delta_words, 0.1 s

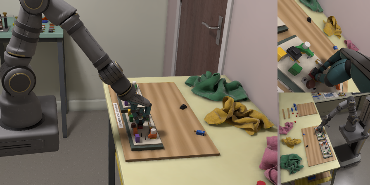R 32 621 1093, 1 100 0, 99 -1 16, 1, tips 13 29 104, 14 47 105, 5 38 53. Base. Camera 676, 2 43 90, 100 -4 0

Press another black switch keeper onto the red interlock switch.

R left 1 down 11 tipaway 0 close 1t504530485i506470482m500500500 B500500500
